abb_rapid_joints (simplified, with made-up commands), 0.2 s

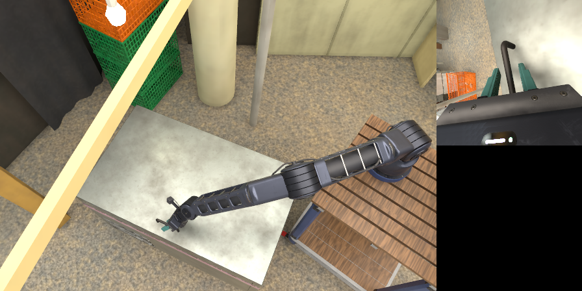R joints -65 71 -23 68 76 14 167, 770 739 694, 39 48 -79, 22 -88 -42, 38. Camera 308 883 2269, 30 -35 -89, -78 -63 -2
MoveAbsJ [-65.3,71.5,-23.5,67.6,75.6,13.7,166.9], v10, fine, tool0;
g_MoveTo 37.9;

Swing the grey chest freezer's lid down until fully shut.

MoveAbsJ [-65.1,69.5,-22.6,69.9,76.0,13.1,165.4], v60, fine, tool0;
